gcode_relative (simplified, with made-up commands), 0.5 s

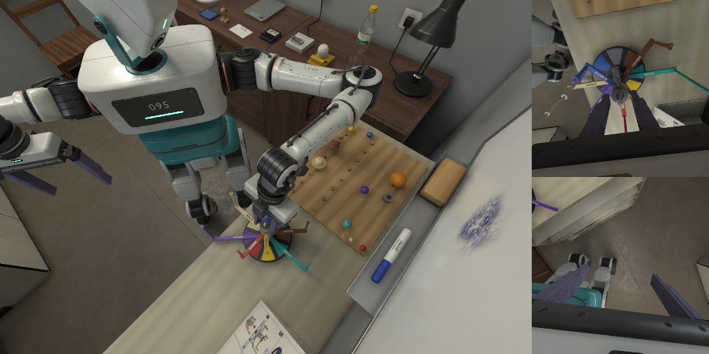R 283 -233 275, 0 0 -100, 0 -100 0, 128. L 444 203 139, 13 -17 -98, 81 58 0, 43. Base. Camera 636 200 785, -47 5 -88, 19 98 -5

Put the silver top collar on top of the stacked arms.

T2 G91 G1 X-5.3 Y63.1 Z58.7 A5.9 B4.5 C-5.4 S45.7
